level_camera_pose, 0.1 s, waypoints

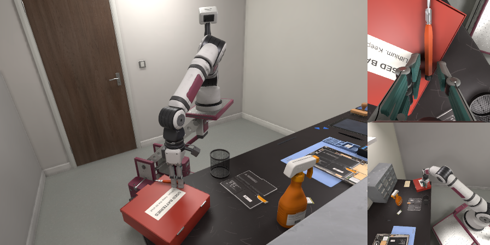R -56 483 612, 0 100 0, 22 0 97, 26. Camera 1413, -3 38 92, 100 8 0
R486621403500600500522500597026

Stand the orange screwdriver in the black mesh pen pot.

R486621403500600500522500597016
